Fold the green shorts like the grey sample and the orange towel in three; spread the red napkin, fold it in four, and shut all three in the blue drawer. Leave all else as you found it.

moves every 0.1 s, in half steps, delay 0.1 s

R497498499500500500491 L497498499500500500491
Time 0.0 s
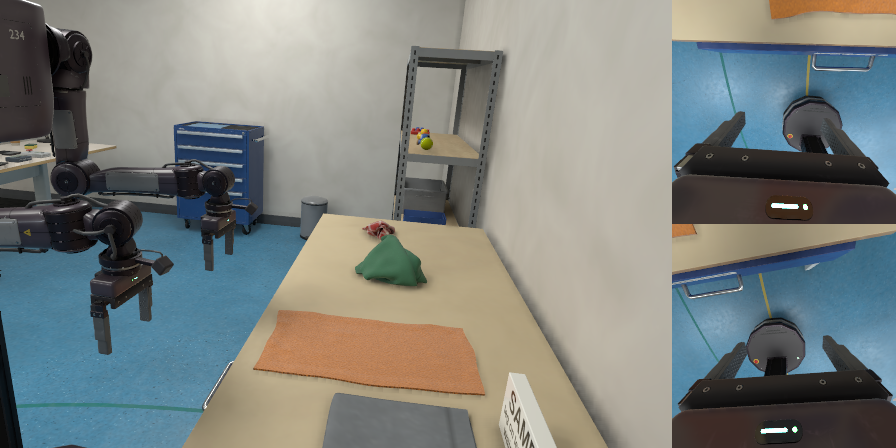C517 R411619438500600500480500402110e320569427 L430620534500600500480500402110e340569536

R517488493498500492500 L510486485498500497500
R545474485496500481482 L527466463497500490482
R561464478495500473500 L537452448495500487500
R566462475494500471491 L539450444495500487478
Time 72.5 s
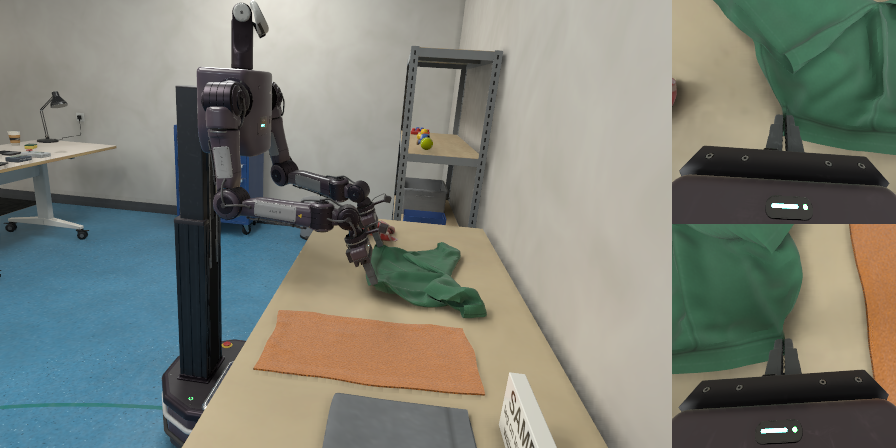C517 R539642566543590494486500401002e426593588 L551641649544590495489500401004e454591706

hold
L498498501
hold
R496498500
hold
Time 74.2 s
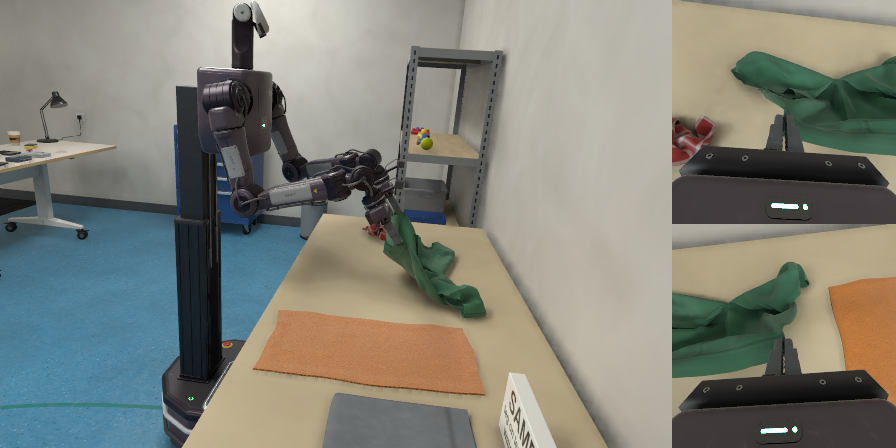C517 R554609568555583492486500401002e439591590 L566609649555583493487500401004e465587706

R527444503499500491500 L527444503498500492500
R529444502499500491500 L529444502498500492500
R529444502499500491500 L529444502499500491500
R529444502498500492500 L528444500499502491500
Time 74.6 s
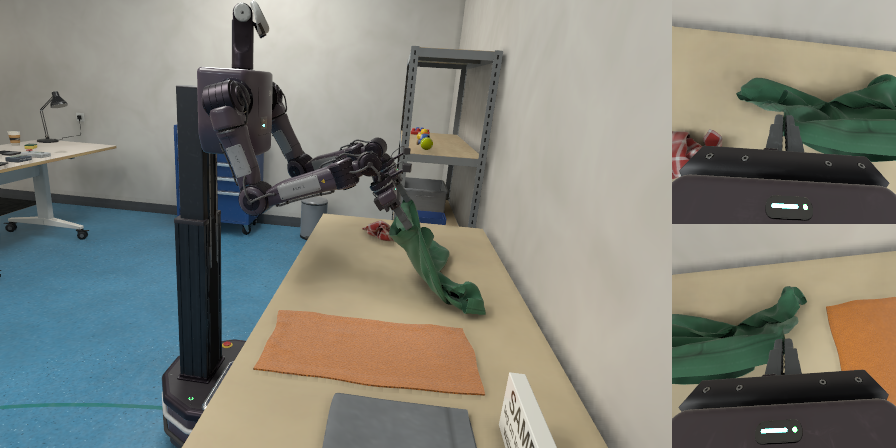C517 R561597568560579492486500401002e445589589 L573597649560580492487500401004e471584705

R529446502498500492500 L530446499499502491500
R531444501499500491500 L531446501499500491500
R531444501499500491500 L531446501498500492500
R532446502499500491500 L531446501499502494500
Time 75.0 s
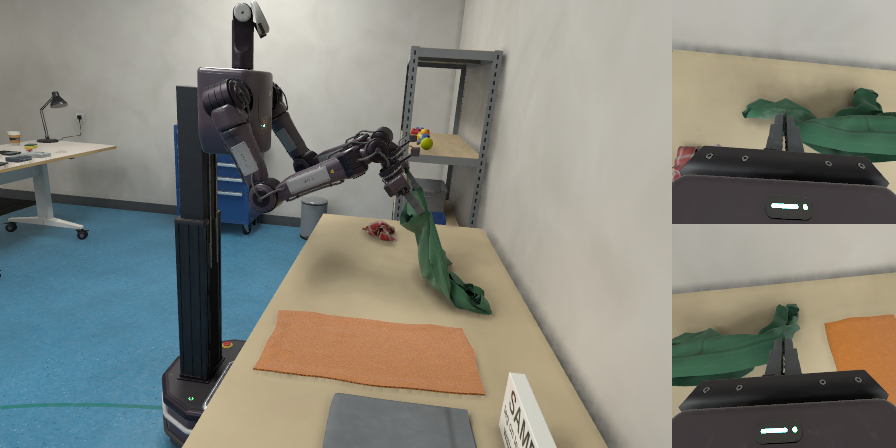C517 R568585568565576491486500401002e452585588 L580585649565576491487500401004e476581703

R531448501499500491500 L529448502499500491500
R531444501498500489500 L531448501498500489500
R532446502498500489500 L531448501498500489500
R533446501498500489500 L532446500498500489500
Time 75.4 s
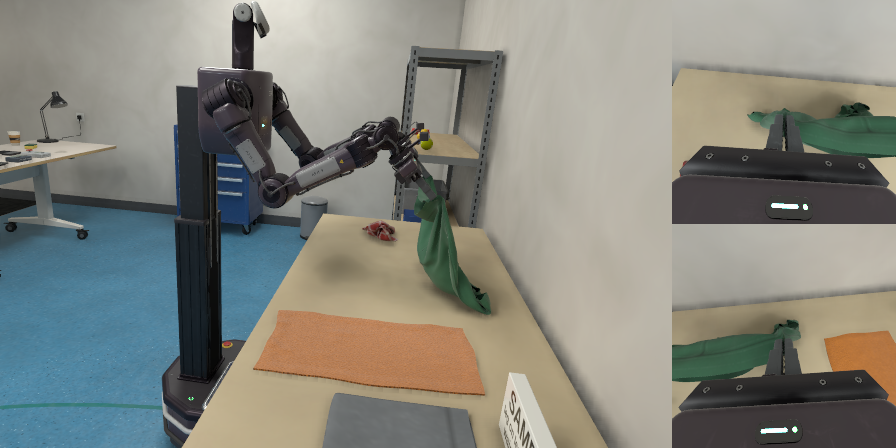C517 R576574568570571490486500401002e460581587 L587574648569571490486500401004e482576700

R532448500498500489500 L533446501498500489500
R532448500498500489500 L533448501498500489500
R533448501498500489500 L533450501498500489500
R535446500497502488500 L535448500498500489500
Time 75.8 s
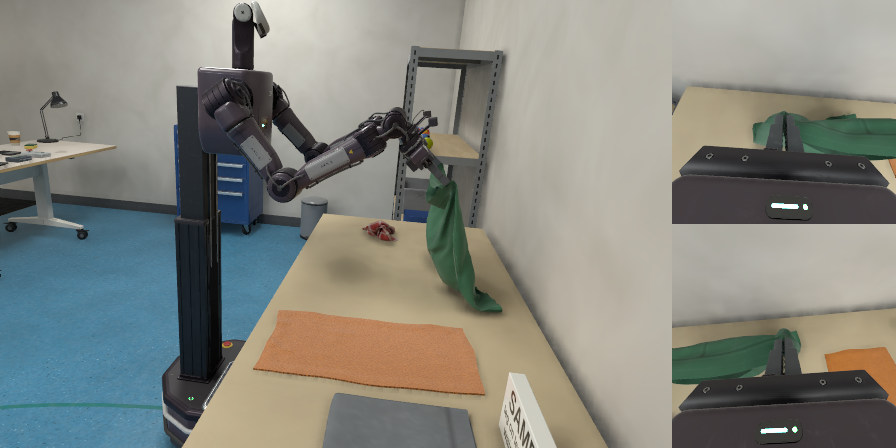C517 R584563568575566490487500401002e466576585 L595563648575566490486500401004e487571698

R534448499497500488500 L534446499498500489500
R534448499498500489500 L534448499499500487500
R535448500498500489500 L535450500499500487500
R537448499498500489500 L536450502498500489500
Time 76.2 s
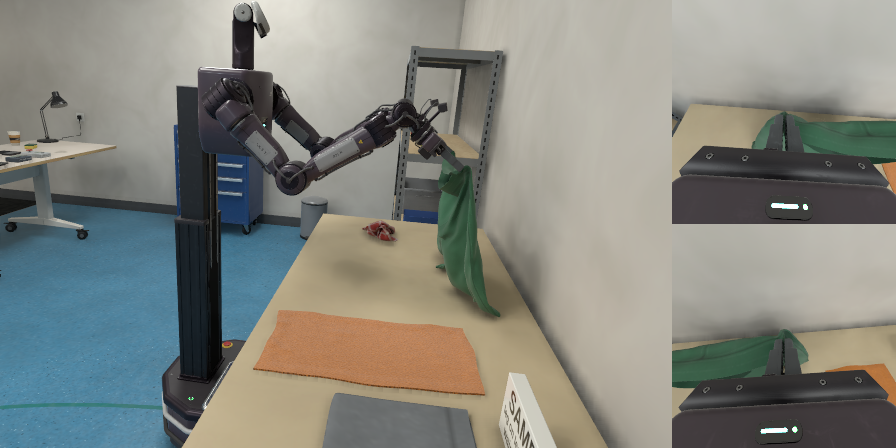C517 R593552567580559489486500401002e472570583 L604552647580559489486500401004e492565695

R537448499498500489500 L537448499498500489500
R535450500497500488500 L537450499498500489500
R537450499497500488500 L537450499498500489500
R537450499500500488500 L537450499498500489500
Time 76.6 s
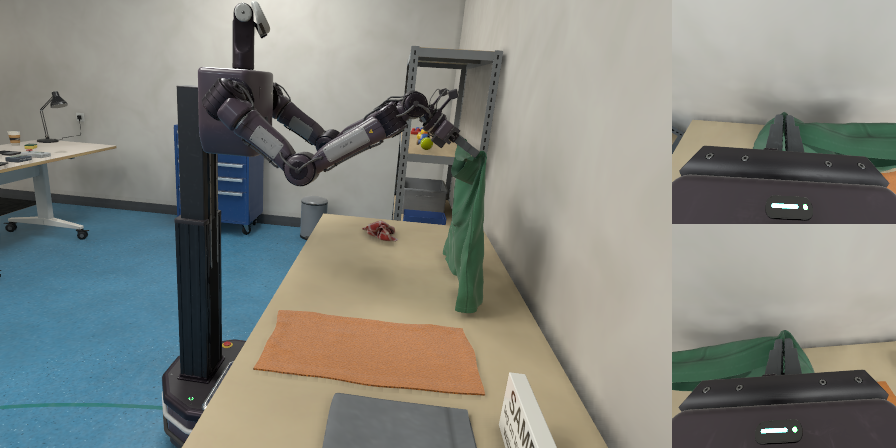C517 R602542567584553488486499401002e478562581 L613542647584553489486500401004e497558693

R537448499500500488500 L537450499498500489500
R537450499498500489500 L538452501498500489500
R538452498498500489500 L539452500497500488500
R538452498497500488500 L539452500497500488500
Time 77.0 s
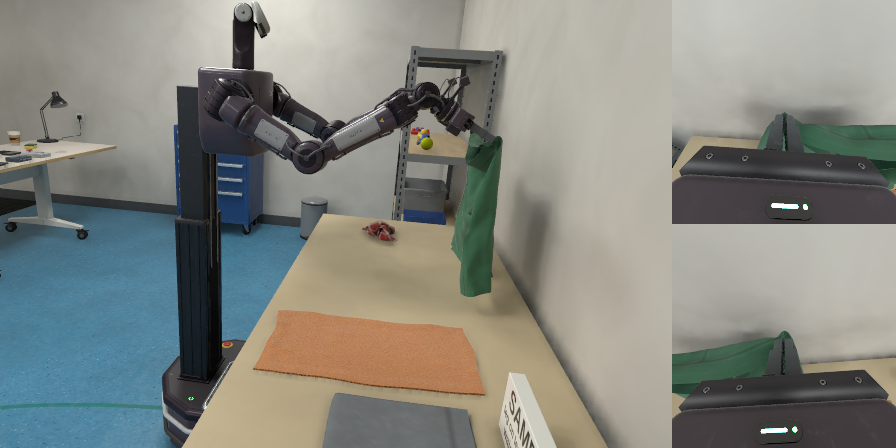C517 R611531566588546488486500401002e484553581 L623531646588546488486500401004e501548690

R532458500498500489500 L532456500498500489500
R514474501 L514474501
R499490503
R495496503499500498500
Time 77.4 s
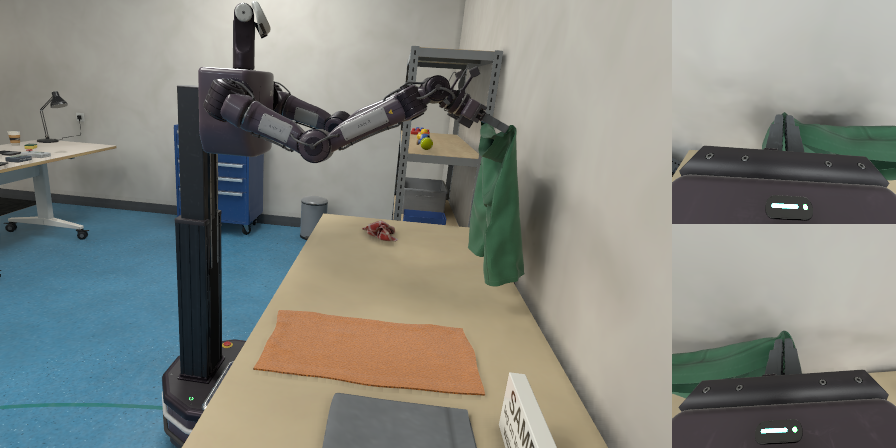C517 R618525565590541488486500401002e488545580 L629525646590541487486500401004e504539688

hold
hold
hold
R495498503 L496498505
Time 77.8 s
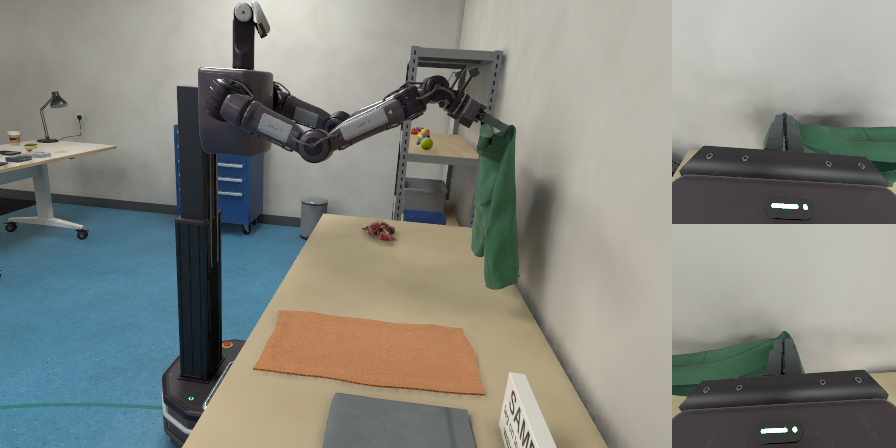C517 R618524565590541487486500401002e487545580 L629524646590541487486500401004e504540688

hold
L493496504
R495496503
hold
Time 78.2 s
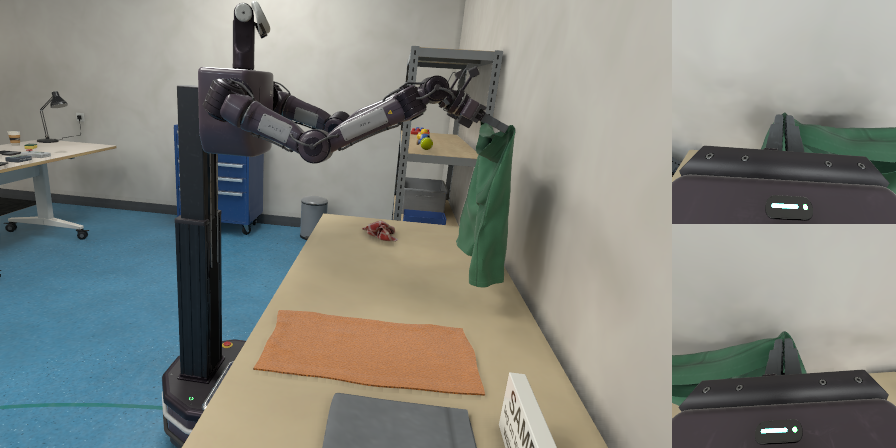C517 R617525566590541487486500401002e487545580 L629524646590541487486500401004e504540688

hold
hold
hold
hold
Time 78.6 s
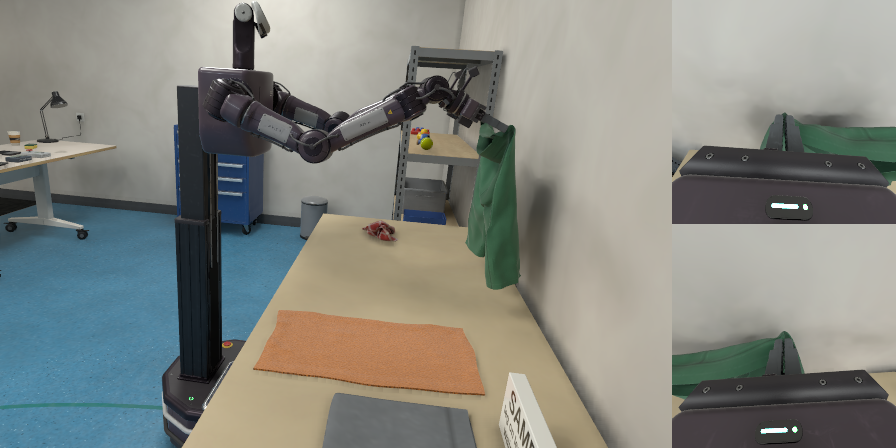C517 R617525566590541487486500401002e487545580 L629524646590541487486500401004e504540688

hold
hold
hold
R496496505 L497498506 B500499500
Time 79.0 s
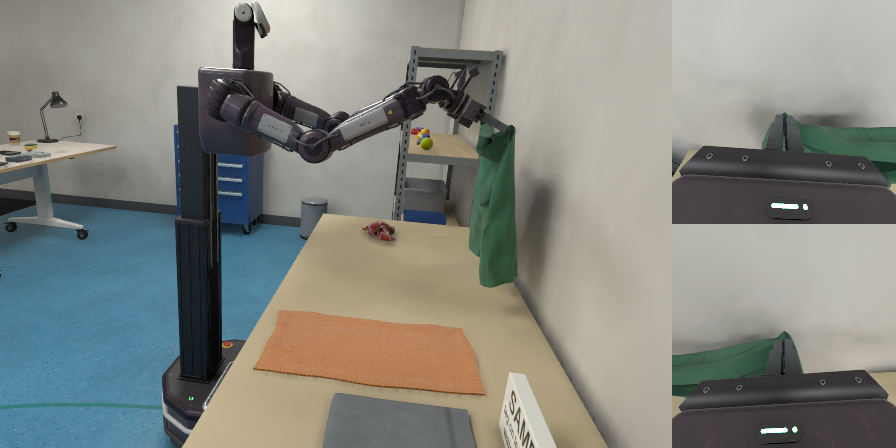C517 R617524566590541487486500401002e487545580 L629524646590541487486500401004e504540688

R499496510 L497498511 B499496500
R499498514 L500498516 B499493500
R500498516 L500496516 B498491500
R501498518 L501496518 B498490500
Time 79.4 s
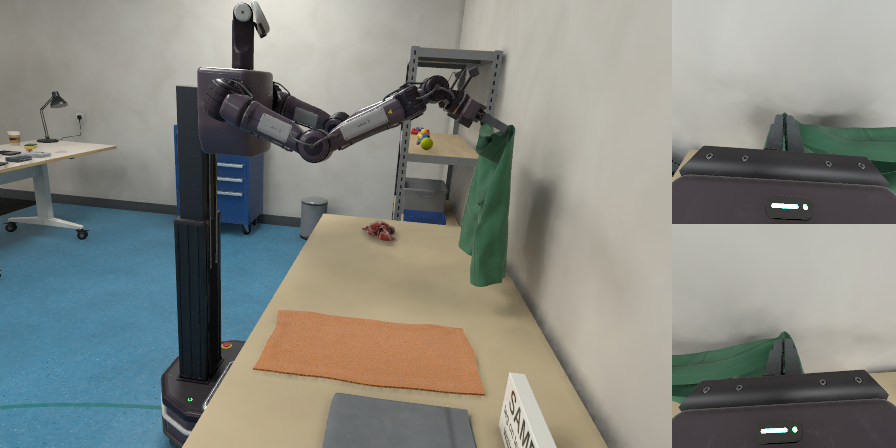C517 R617524566590541487486500401002e487545579 L629525647590541487486500401004e503540688

R503496524 L503498524 B498488500
R505496527 L504498530 B498487500
R505496527 L506498529 B497486500
R505498527 L505496527 B497485500
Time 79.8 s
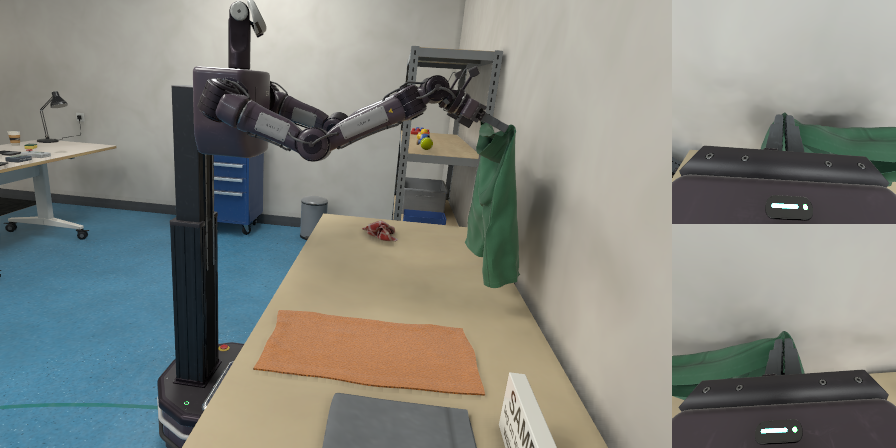C517 R618524566590541487486500401002e486543576 L629525646590541487486500401004e502540685

R503496528 L503496528 B497485500
R504496526 L502496527 B497487500
R503498524 L504498526 B498488500
R502496522 L503498524 B498489500
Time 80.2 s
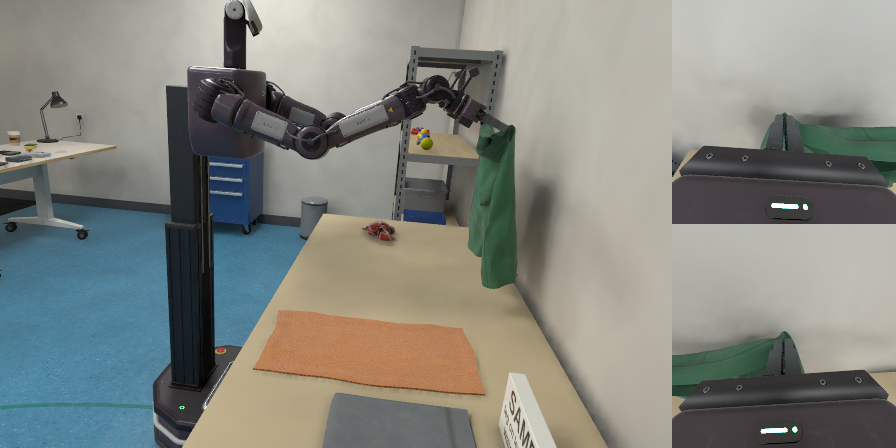C517 R617524565590541487486500401002e485542573 L629524646590541487486500401004e500540681

R502498520 L502498520 B498491500
R499498514 L499498514 B499493500
R497496511 L497496511 B499495500
R497496506
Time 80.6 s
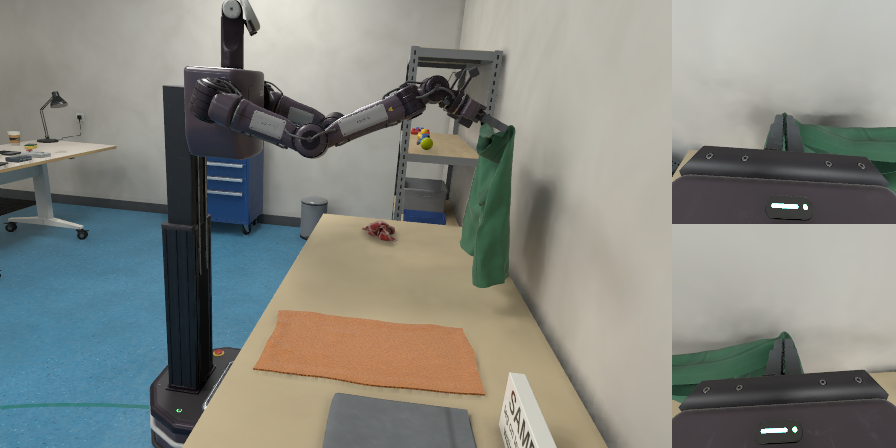C517 R617524565590541487486500401002e484540570 L629524646590541487486500401004e500540678

L496498505
hold
hold
hold
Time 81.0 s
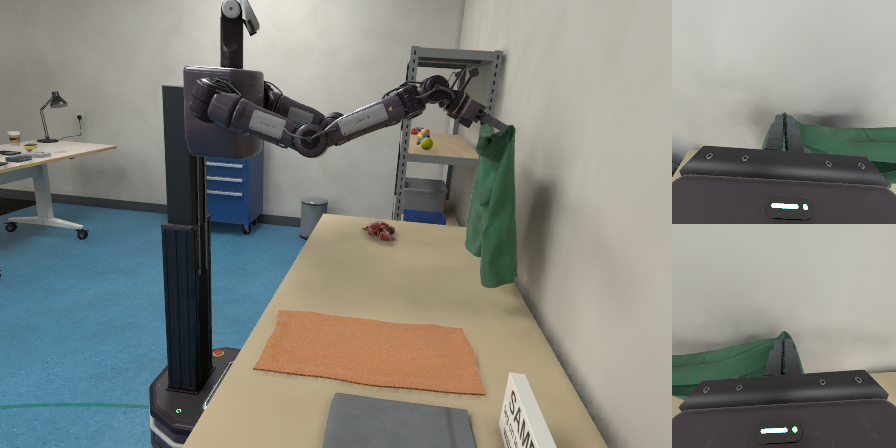C517 R617524566590541487486500401002e484540570 L629525646590541487486500401004e499540678

hold
hold
hold
R494498501
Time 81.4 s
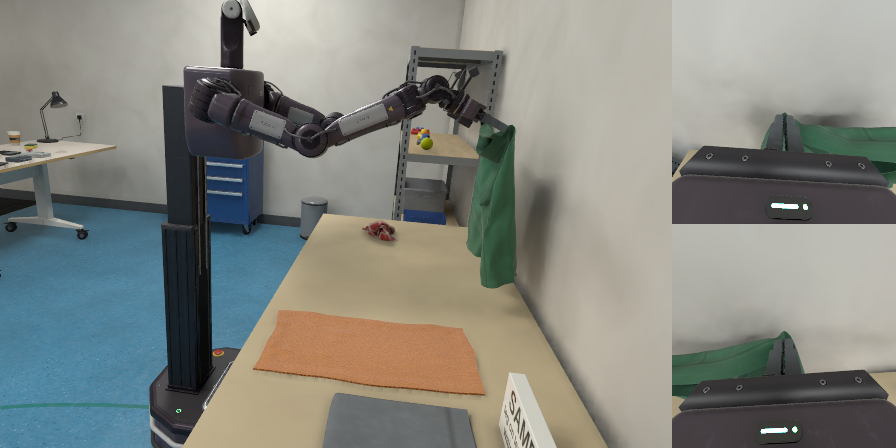C517 R617524566590541487486500401002e484540570 L629525646590541487486500401004e499540678

hold
hold
hold
hold
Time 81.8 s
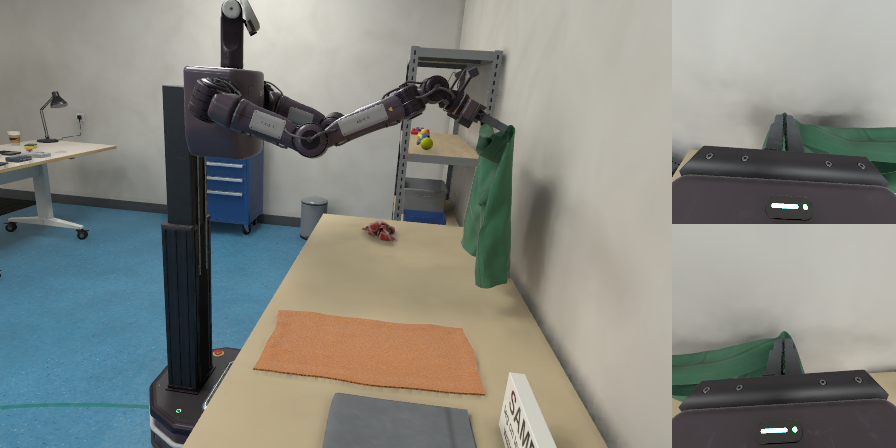C517 R617525566590541487486500401002e484540570 L629525646590541487486500401004e499540678

hold
hold
hold
hold
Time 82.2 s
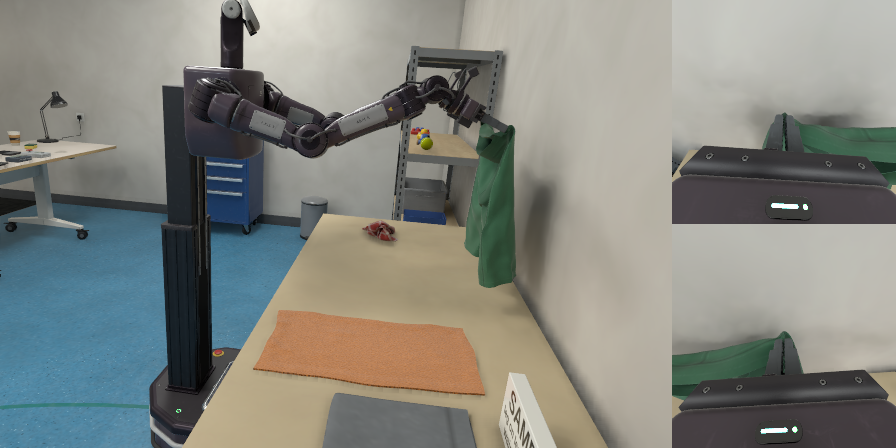C517 R617525566590541487486500401002e484540570 L629525646590541487486500401004e499540678

hold
hold
hold
hold
